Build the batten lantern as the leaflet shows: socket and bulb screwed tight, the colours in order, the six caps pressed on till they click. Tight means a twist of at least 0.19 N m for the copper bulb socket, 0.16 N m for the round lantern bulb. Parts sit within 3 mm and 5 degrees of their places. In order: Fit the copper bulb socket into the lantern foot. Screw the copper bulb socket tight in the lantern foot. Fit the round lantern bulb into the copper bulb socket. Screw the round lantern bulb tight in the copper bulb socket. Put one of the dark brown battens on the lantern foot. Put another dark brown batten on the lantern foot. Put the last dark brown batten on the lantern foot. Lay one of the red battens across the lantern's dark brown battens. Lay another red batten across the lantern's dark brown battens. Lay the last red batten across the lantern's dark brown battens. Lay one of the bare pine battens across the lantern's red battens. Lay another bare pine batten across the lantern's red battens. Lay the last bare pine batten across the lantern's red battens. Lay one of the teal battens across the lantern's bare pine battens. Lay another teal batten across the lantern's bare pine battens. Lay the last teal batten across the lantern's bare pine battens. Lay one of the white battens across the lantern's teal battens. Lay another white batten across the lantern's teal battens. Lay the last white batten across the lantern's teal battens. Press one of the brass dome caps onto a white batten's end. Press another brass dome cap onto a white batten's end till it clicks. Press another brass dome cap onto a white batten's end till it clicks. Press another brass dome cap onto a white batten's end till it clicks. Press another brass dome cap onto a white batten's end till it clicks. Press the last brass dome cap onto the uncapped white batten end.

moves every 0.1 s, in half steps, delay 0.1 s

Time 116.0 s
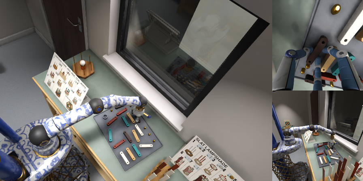C557 R554851407500600501411500455026t500478646i518511646m483511646e479766382

Rt500507498i497496498m504496498
Ri499496499m501496499
Rt500506498
hold
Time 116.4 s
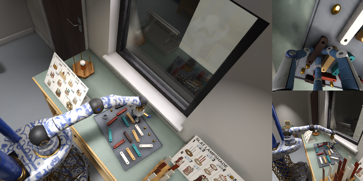C557 R554851407500600501411500455022t500478647i515511645m486510645e480766382

hold
Ri500495500m499495500
hold
R500498500
R500494500
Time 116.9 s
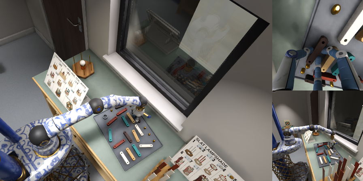C557 R554851407500600501411500455023t500478647i515510646m486510645e480766382

R500482500
R498468501t500507497i501495499m499495499
R488448507500490500500
R473434518498478500500
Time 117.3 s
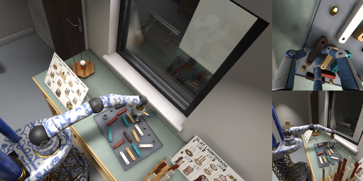C557 R554848407500600501411500455023t500478647i515510646m486509646e479763382

R442442541498454500500
R414460561500430500500
R401468572500418502500
R399470571498416501500
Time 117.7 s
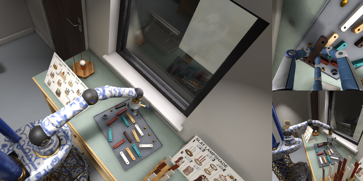C557 R542836415501600501431501428023t500478647i516509645m486509645e469747388

R399472571498418500500
R399470571500418500500
R399470571500418502500
R399470571500418502500
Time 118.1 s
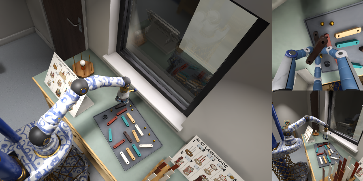C557 R520829431501600500488501401023t500478647i516509645m486509645e455734393

R399470571500418500500
R401470572500418500500
R402470570500418502500
R401470572500418500500
